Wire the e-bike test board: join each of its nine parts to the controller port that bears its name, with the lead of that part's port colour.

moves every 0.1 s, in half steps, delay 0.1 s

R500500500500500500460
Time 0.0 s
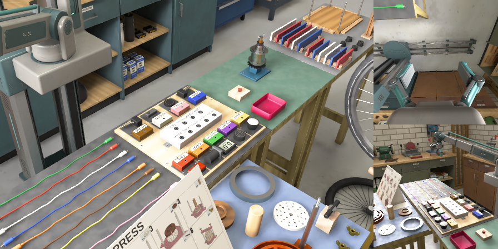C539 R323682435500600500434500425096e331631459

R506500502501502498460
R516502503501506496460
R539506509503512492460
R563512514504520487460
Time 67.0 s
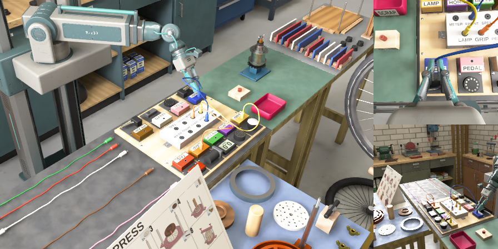C539 R522721583547579460434500425005e470676607

hold
R500498500
hold
hold
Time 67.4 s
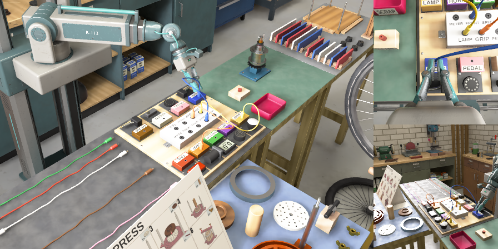C539 R522721583546580460434500425005e471675606

R500498500500500500514
hold
hold
hold
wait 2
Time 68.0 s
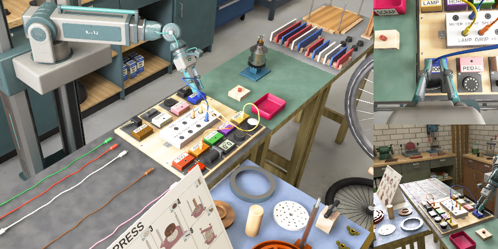C539 R522720583546580460434500425020e471675606

R500496500
R500486500
R498466499500502500500
R495442496504504501500
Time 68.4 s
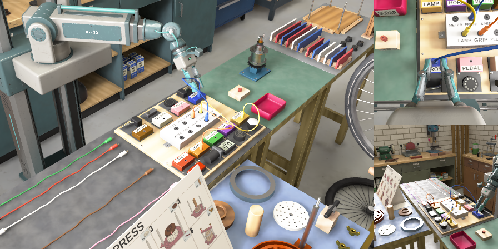C539 R522719583546580460434500425020e471674606

R489416490513508500500
R480394479521514501500
R468380469534522501500
R457372458544528502500
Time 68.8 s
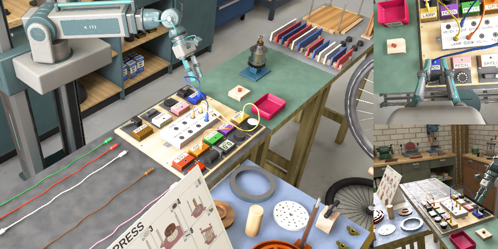C539 R520704580543583465430506429020e470663604

R449378452550534502500
R440390445554536503500
R430420437556536504500
R421454428556536504500
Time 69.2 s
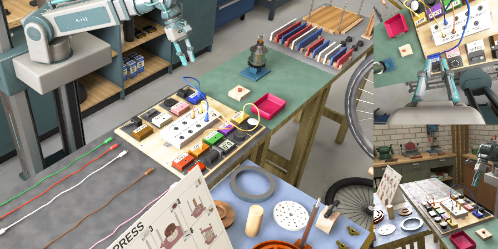C539 R510683572537591484417524450020e467641590

R411494420556538504500
R400526412556538504500
R395548409556538502500
R391558407554536501500
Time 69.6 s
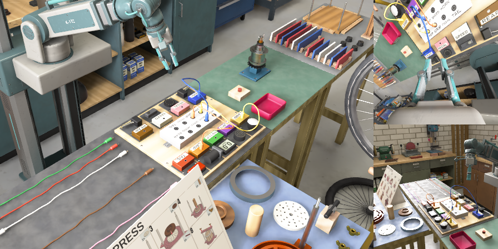C539 R494682557534594508409535480020e457637568

R391560407554536503500
R389560409554536503500
R389562409554538503500
R389564409554538503500
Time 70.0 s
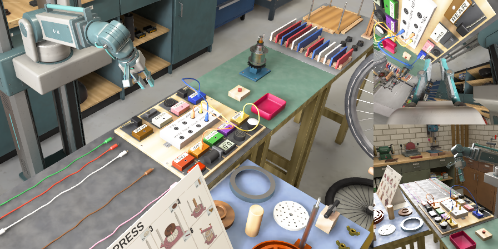C539 R475692541538587531408536514020e439648544

R392570412553536505500
R397578416555536505500
R404588422553536505500
R408596428554536503500
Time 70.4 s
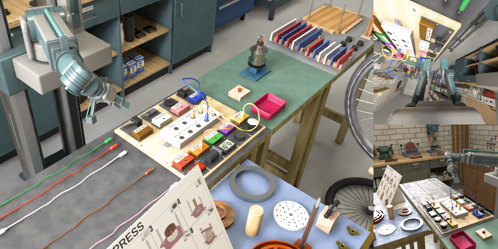C539 R455705525546573550414524545020e421663522

R418596437547532503500
R431588448541526503500
R449570462530520504500
R470548475518512504500
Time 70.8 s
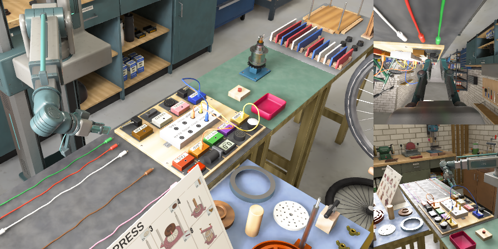C539 R441722514556558559424507565020e405684506

R485526487509506503500
R495512496
R498504499
hold
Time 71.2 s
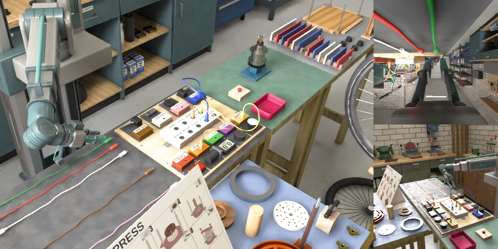C539 R438726512558554561427502568020e400691502

hold
R505508504500498500500
R511518510502498501500
R516530514504496499500
R516534516
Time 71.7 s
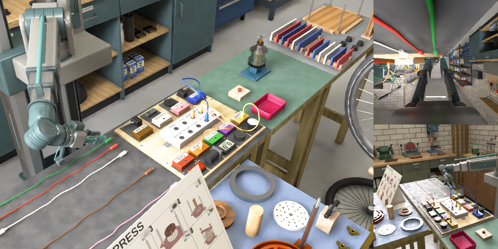C539 R439728513558554561427501568020e401693502

R511530510
R506520506
R504510501
R502504501
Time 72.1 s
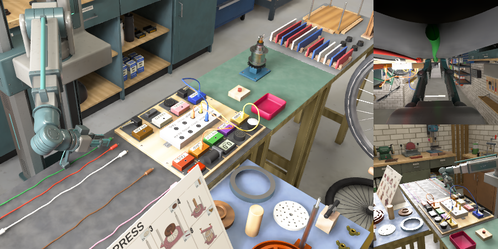C539 R441733515557553563426501567020e403698503

hold
R500500500500500500480
hold
hold
hold
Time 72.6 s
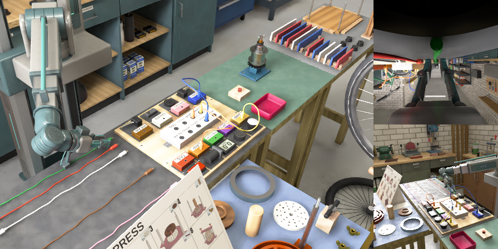C539 R442734515557553563426501567020e404698503

hold
hold
hold
hold
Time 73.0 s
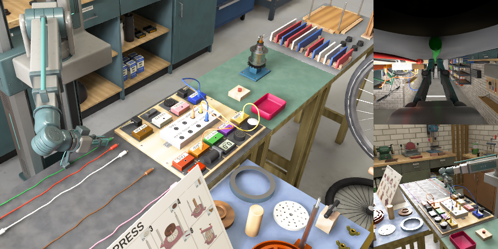C539 R442733515557553563426501567005e404698503

hold
hold
R502492501
R506480500
R520460498500498500500
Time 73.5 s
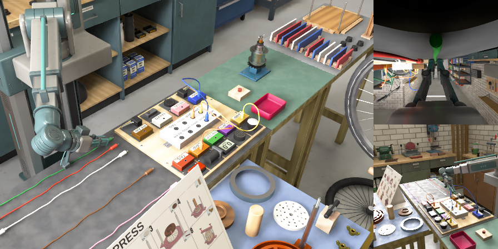C539 R442733515557553563426501567005e404698503

R535444495498496499500
R555434487491490495500
R571432477484484492500
R579444465473474487500
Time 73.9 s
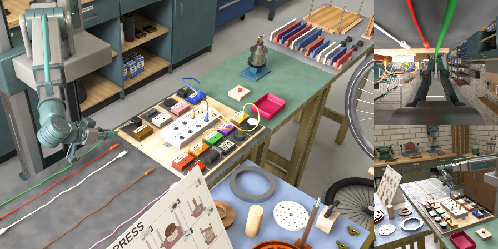C539 R449723514555555563423504564005e409690502

R584458456466464482500
R588470451459456478500
R590474452457454477500
R590474458455452477500
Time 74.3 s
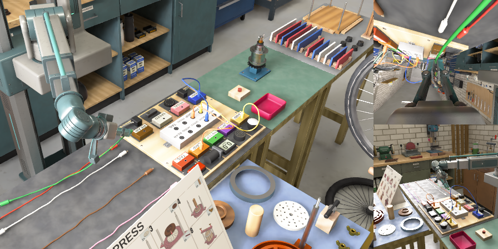C539 R464715506547563562412524542005e425680495

R592476465453452476500
R593474474453452476500
R595476481452452478500
R595474491452452478500
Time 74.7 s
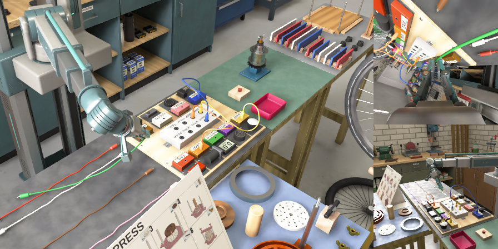C539 R480711500539574555410543505005e443671490

R597474498453452476500
R596474508453454476500
R595476519453454476500
R592476528453452476500
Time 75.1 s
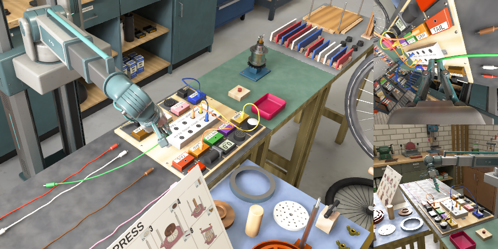C539 R497706500535583543421551466005e461662494

R589478536452452478500
R585478543452452478500
R582480550453452476500
R577484553455452477500
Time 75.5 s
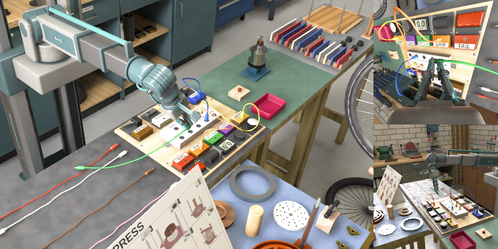C539 R513703506536589528444545431005e474656506

R573492553455452477500
R566506549452452478500
R558524542453452476500
R549544531455454477500
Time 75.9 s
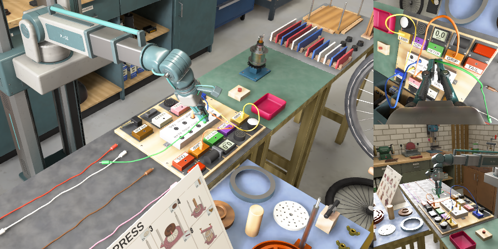C539 R526702515542590514473527408005e482654522

R539558521458456480500
R530562512463464484500
R522556509471472486500
R511542504482482490500
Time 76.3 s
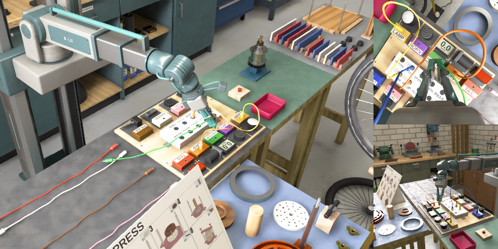C539 R533712519550586504500505400005e484663531

R506526502491490495500
hold
R502504501
hold
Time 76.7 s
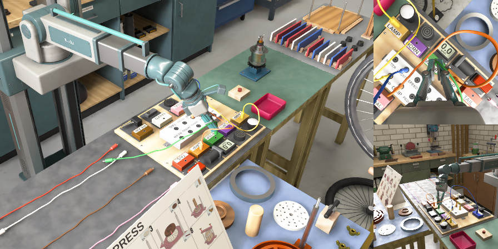C539 R534716520553585502507499400005e484669533

hold
hold
R500504500501500498500
R499508502499500497500
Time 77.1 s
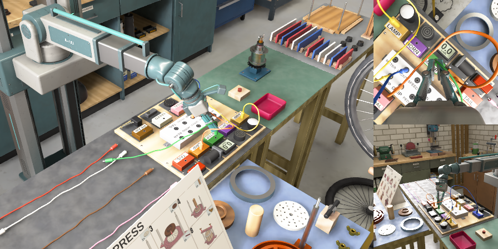C539 R534716520553585502507499400005e484669533

R499514502
R500516500
R500520500
R500522500
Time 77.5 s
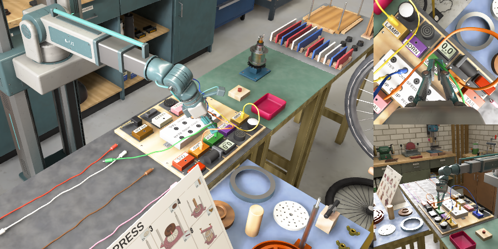C539 R534719520554584502507498400005e483671534

R500522500
R500524500
R500524500
hold
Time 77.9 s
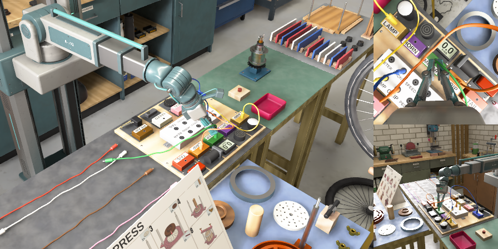C539 R534721520555583502506498400005e483673534

hold
R500508500
R500500500
R500498500
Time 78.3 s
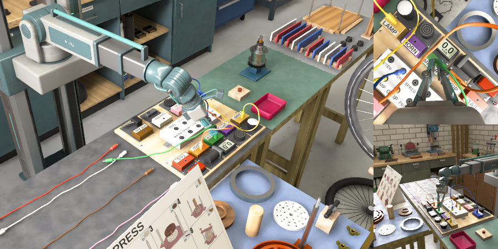C539 R534721520555583502506498400005e483674534

hold
R500496500
hold
hold
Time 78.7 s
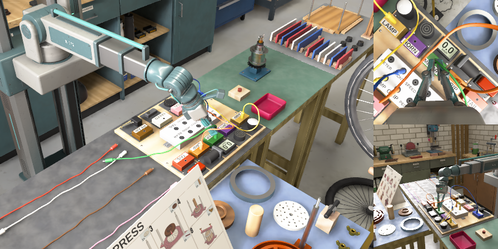C539 R534721520554584502507498400005e483673534

R500498500501500498514
hold
hold
hold
R500500500
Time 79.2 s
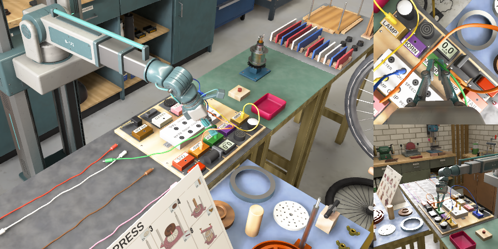C539 R534720520554584502507498400012e483673533

hold
R498494499
R492486499
R482470498499500502500
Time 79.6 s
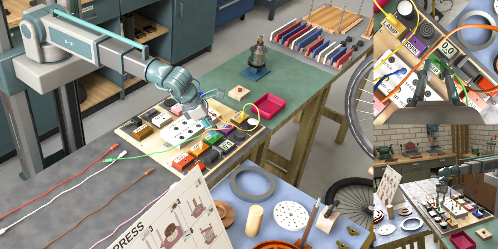C539 R534720520554584502507498400020e483673533

R469452498
R457428496497500508500
R447408493497498516500
R442392489497498528500
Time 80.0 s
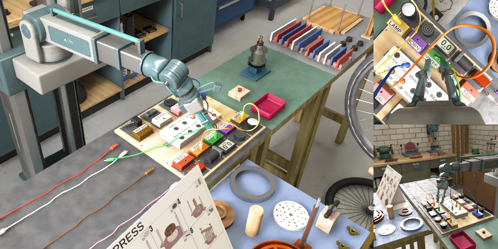C539 R530713519553585502507498400020e480666534

R442384485495498540500
R435390481494496549500
R426408476493496554500
R409438468492496556500
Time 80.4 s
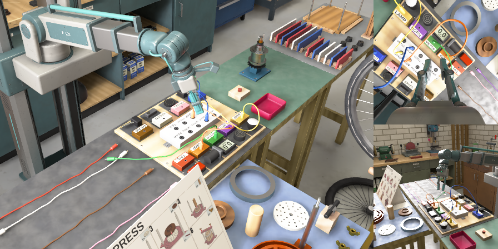C539 R519693517534594500509496400020e480645532

R395468461492496556500
R388496457494496557500
R385522458493496559500
R389546459493496559500
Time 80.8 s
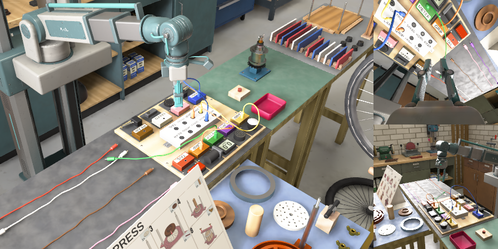C539 R502685511501600496513496401020e482635528

R396570464491496558500
R401590467492496556500
R406604471491494558500
R410612473492494556500
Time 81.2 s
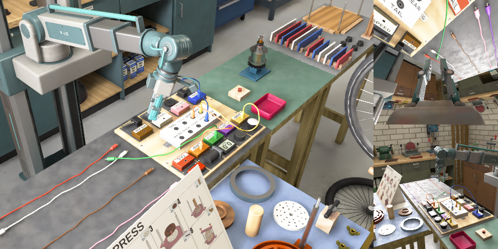C539 R483695504468594491516496401020e482647525

R411614475492494556500
R417608477493496553500
R428594481494496544500
R448574485496498532500
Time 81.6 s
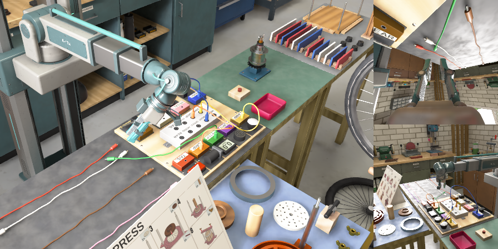C539 R467715500439578486520498402020e483671524

R468550489498498520500
R483528494
hold
R498504499499500502500
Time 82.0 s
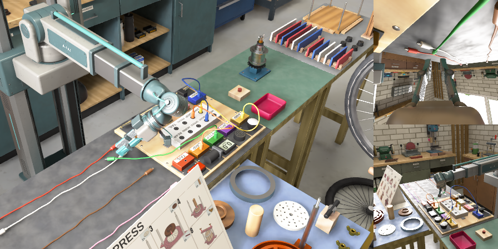C539 R460725497428567484522499402020e482685523

hold
hold
hold
R494510498499498502495
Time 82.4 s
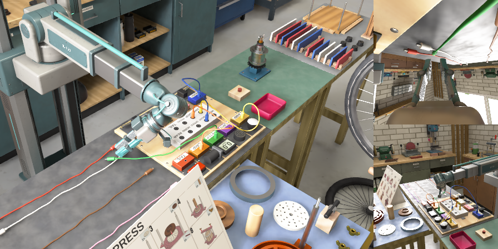C539 R460726497427566483522499402020e482685523

R489520496
R484530497501496504500
R484534497
R488530498
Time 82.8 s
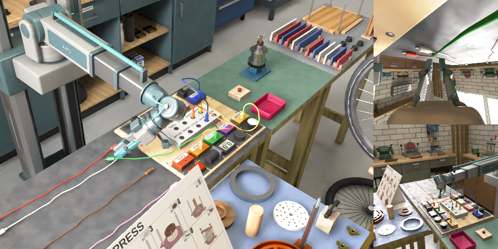C539 R458728497426565482523500403015e481688523

R494520498
R498510499
R500504500
hold
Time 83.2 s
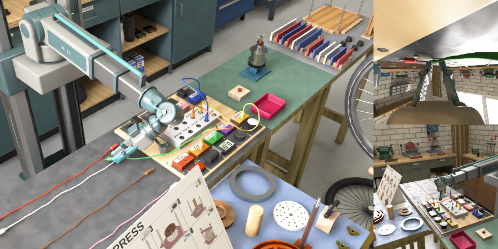C539 R456732497426565482524500403015e480692523

R500500500500500500485
hold
hold
hold
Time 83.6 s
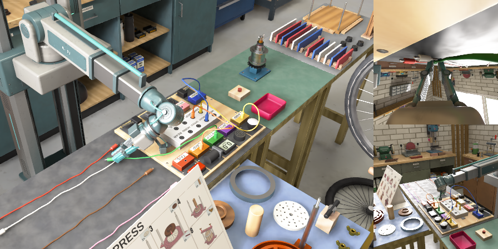C539 R456733497426565482524500403006e480692523

hold
hold
hold
hold
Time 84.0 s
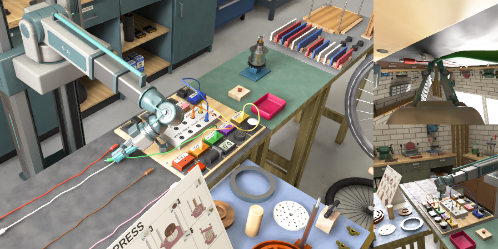C539 R456733497426565482524500403005e480692523

hold
R501492503498500499500
R505480504496502499500
R515458511490504492500
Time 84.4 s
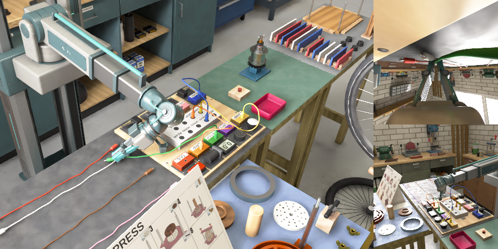C539 R457732497426565482524499403005e480692523

R528436518481508487500
R545410530469512479500
R556394540461516472500
R565384545456518467500
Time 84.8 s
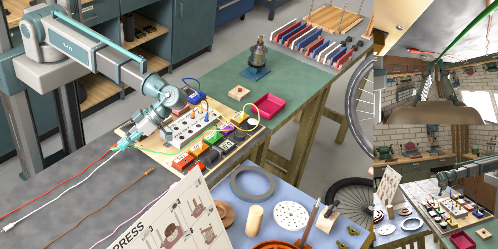C539 R462720500431569477518485403005e481682528

R567380547456520462500
R568378548458522461500
R567378547459524459500
R567380547462526456500
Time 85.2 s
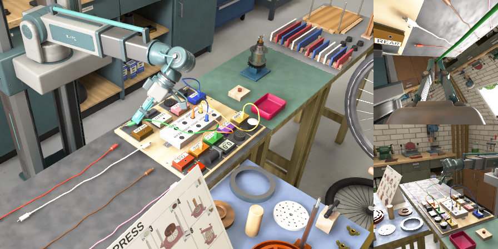C539 R474698509444575465499458409005e485661541

R567382547464526455500
R570390550468526451500
R575404552470528450500
R584428559473528449500
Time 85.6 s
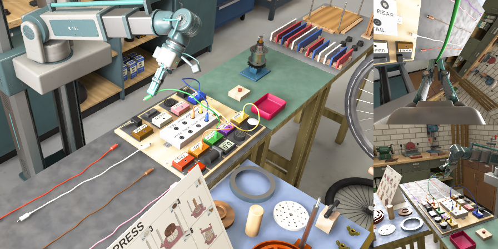C539 R486678518460581456471443423005e487641552

R593450564477528448500
R600472569481528448500
R605484572484528446500
R605492572488530446500
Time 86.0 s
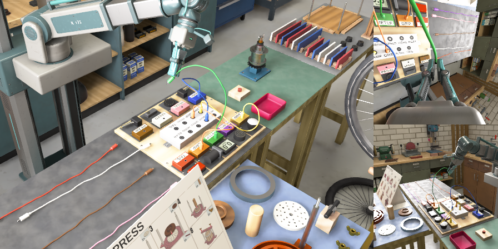C539 R503669529478584450441448439005e492630565

R605494572491530444500
R605496572495530444500
R601498571497528444500
R594512567500526449500
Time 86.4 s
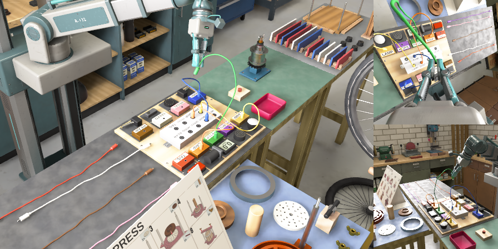C539 R521668542497585447417469454005e499628577

R581528556502524454500
R560558541503518465500
R541586528502512475500
R520614515
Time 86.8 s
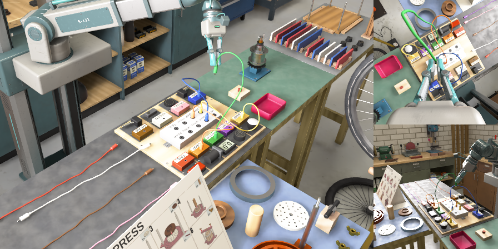C539 R535674551512584447406492467005e505632586

R508630507
R501636503
R500632500
R500614500
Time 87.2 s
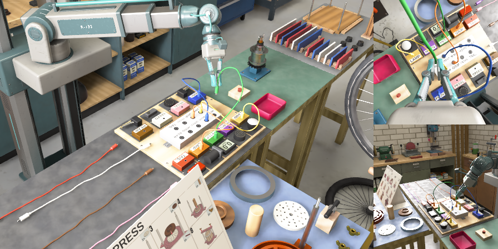C539 R537697553514583446405495468005e505651588

R500592500
R498562499
R497538501
hold
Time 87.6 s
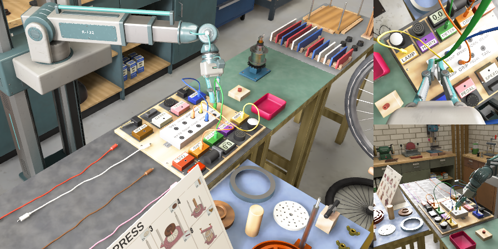C539 R537713553514583447405495468005e504666588

hold
R502500501
hold
hold
